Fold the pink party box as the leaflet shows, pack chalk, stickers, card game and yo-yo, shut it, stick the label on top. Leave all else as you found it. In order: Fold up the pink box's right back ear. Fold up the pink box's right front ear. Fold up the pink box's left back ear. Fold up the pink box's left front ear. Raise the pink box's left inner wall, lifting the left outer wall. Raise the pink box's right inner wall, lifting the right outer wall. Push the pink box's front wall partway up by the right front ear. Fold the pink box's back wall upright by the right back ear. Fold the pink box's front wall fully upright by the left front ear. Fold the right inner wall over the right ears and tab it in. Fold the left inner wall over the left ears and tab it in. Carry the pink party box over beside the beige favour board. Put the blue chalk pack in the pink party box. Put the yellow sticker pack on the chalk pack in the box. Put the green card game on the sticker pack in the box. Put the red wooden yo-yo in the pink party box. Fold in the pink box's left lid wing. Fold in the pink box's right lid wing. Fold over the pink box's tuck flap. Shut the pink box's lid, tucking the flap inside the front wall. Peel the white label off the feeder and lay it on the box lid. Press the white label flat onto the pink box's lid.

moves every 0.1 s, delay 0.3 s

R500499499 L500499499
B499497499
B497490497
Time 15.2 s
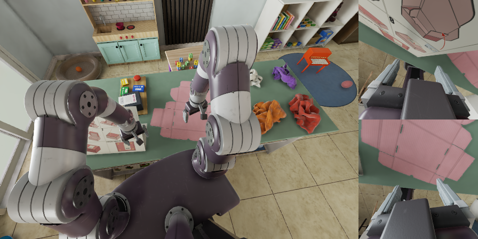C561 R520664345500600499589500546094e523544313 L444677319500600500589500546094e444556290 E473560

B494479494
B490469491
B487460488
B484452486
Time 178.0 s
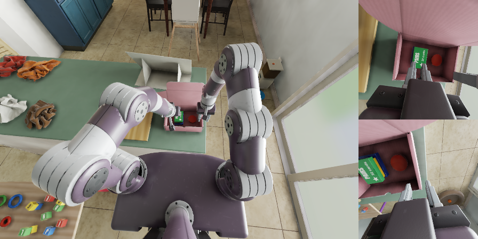C562 R535686347499599488600500496037e539565327 L492680354518589541598483492016e466570295 E503562

R500512499e499512503 L473497507502501497500e487493517
R500508499e500506501 L474498511498502494500e484491531
R500507500 L475500511496502492500
R500508500 L476500511496502492500
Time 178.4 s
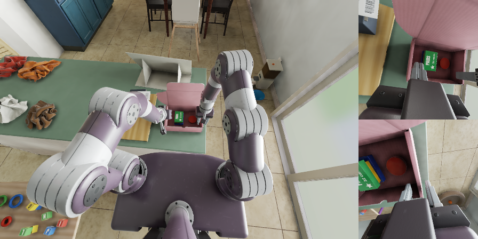C562 R535696346499599487600500496037e538573331 L480680354517584551599485492000e461569294 E503562

R500507499 L476499513497503492500
R500504499 L472497527495504490500
R500501499500500500487 L468497543491505487500
L473498553486506488500
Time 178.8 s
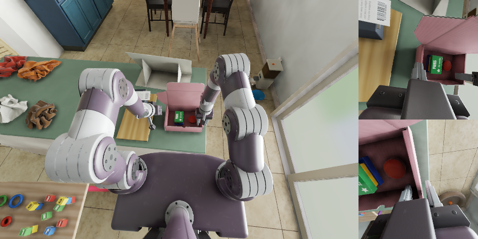C562 R535700346499599487600500496037e538576332 L469679359529584547596473490000e453566307 E503562

R500499500500500500485 L484498555482506490500
R500499499 L498498544485505494500
R501499498500500500496 L513498526493502496500
L524497509
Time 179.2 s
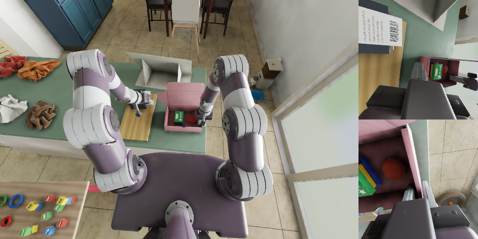C562 R536701346499599487600500496024e538578332 L458678375547582532588454488000e439568327 E503562

L526498495501500499500
L519499484
L509499479502500500500
L502499477
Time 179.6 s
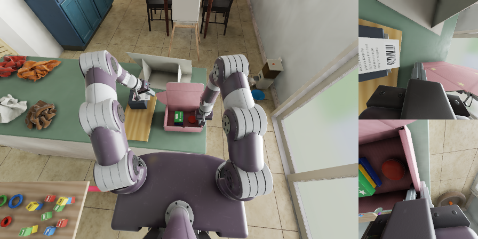C562 R536701346499599487600500496013e538577332 L461678388554582517584446491000e439576335 E503562

L500499476502499500500
L503499475503499500500
L506499475504499500500
L508500475504499500500
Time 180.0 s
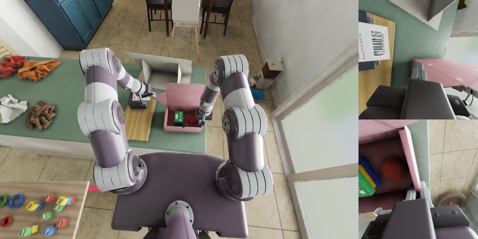C562 R536701346499599487600500496013e538577332 L466678380554582519584446490000e441572333 E503562

L510501475503499500500
Re500501501 L519501477508498501500e513498483
L532500480515496501500
L536500487516496503500
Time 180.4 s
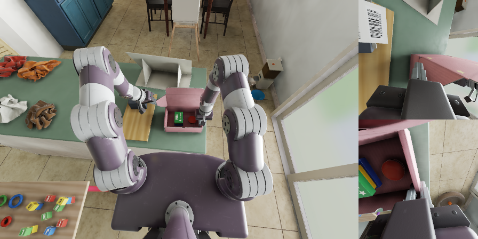C562 R536701346499599487600500497013e538577332 L468678370554580525584447489000e442568328 E503562

L533501499511496505500
L532502513506497505500
L533502524502499504500
L528502528498500504500
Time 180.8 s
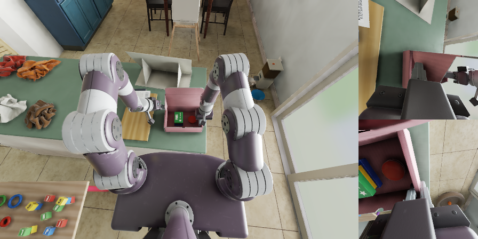C562 R536700346499599487600500497013e538576332 L478678364549576543587453485000e451567320 E503562

L520501525493501503500
L510499517493501502500
L503498508496501501500
L499498491496501502500
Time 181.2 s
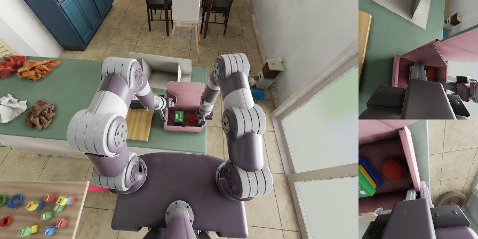C562 R536700346499599487600500495013e538577333 L490680372542578547591460486000e462570320 E503562

L498499472494501503500
L497500460498499506500
L495501458507497508500
L488504461511496511519
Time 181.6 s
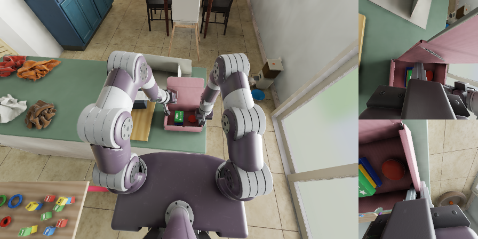C562 R535700346499599487600500495013e538576332 L493680375540583538591462488000e465568324 E503562

L479506470511495514500
L473509481507495516538
L471512492501495518500
L477511499497496515500
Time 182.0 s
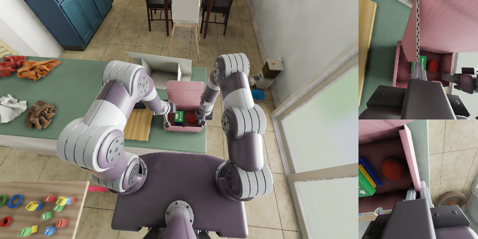C562 R535700346499599487600501496013e538576333 L490680359528584546596474489000e466567309 E503562

L488506500
L496501499499499503500
hold
hold
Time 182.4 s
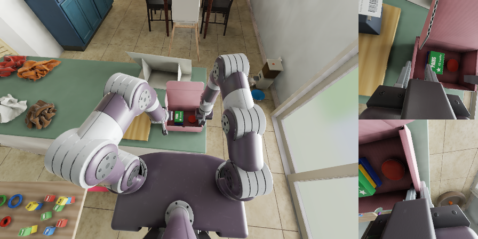C562 R535700346499599487600500496013e538577333 L478685355505586550600498495038e468569304 E503562

hold
R501498500 L499519500
R501498500500500500512 L500537500
L500537499
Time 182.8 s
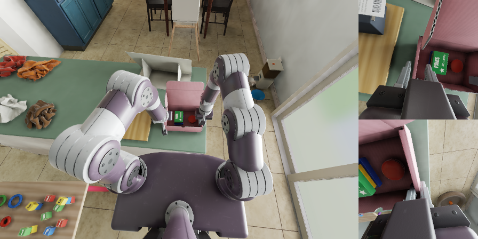C562 R535700346499599487600500496013e538577333 L477685354502587550600500496038e469569306 E503562

R501497500501500500524 L500525499
R500490498503500499500 L500512498
R500480498504500498500 L500503498501500500486
R500468499507499499500
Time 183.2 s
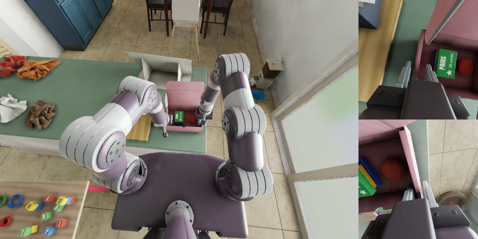C562 R536700346499599487600501496025e538576332 L477697355502587549600501496038e471579310 E503562

R502461500510500502500 L500499499500500499486
R507466505510500507500 L500499499
R513474512508500512490 L500499499500500500500
R520482521508500515500
